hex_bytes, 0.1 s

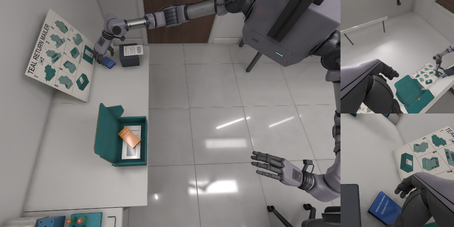R -363 824 728, -11 99 9, -62 0 -79, 70, tips 15 5 124, 24 89 125, 5 89 126, -15 89 122, -37 89 109. L 357 654 96, -76 58 31, 54 82 -21, 96, tips 15 12 123, 25 -101 126, 5 -106 125, -16 -106 121, -40 -101 104. Base. Camera 1667, 3 91 40, 100 -3 0

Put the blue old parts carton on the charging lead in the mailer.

80280483A80080080042F800800800800800800800800800800800800800800800800800800800800800000800800800800800800800800800800800800800800800800800800
